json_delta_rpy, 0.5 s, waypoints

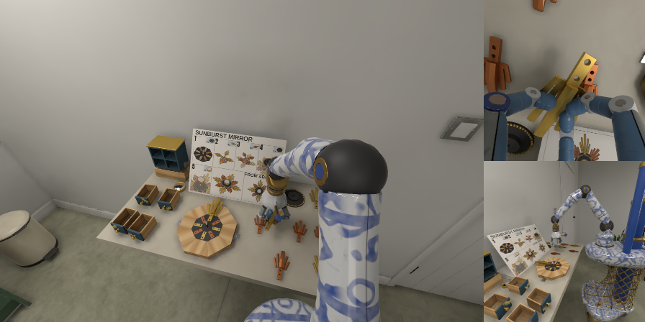R 500 61 59, 0 0 -100, 45 89 0, 9, tips 0 -19 132, 7 7 130, -6 7 130. Base. Camera 25 155 717, 78 4 -63, 5 -100 0

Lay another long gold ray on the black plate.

{"arm": {"position": {"x": -30.2, "y": 116.4, "z": 9.0}, "rotation": {"roll": 0.5, "pitch": -0.5, "yaw": -52.6}, "grip": 0.00, "thumb": {"thumb_x": 0.0, "thumb_y": 10.7, "thumb_z": -5.4}, "index": {"index_x": -4.0, "index_y": -10.0, "index_z": -6.0}, "middle": {"middle_x": 6.0, "middle_y": -9.0, "middle_z": -8.0}}, "base": {"forward": 0.2, "left": -0.2, "turn_left": 0.0}}
